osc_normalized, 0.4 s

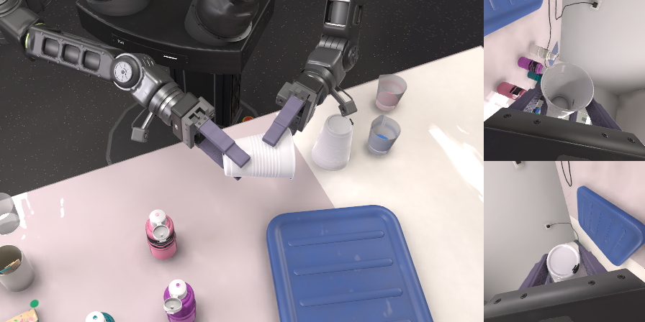R 520 368 1004, 33 92 -21, -24 -14 -96, 61. L 475 407 1010, 97 -20 -14, 16 9 98, 88. Camera 1019 535 1753, -55 -18 -81, -36 93 4

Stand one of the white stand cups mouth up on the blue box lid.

[0.000, -0.001, 0.000, 0.000, 0.000, 0.000, -0.08, 0.085, -0.024, -0.015, -0.005, -0.001, -0.004, -0.49]
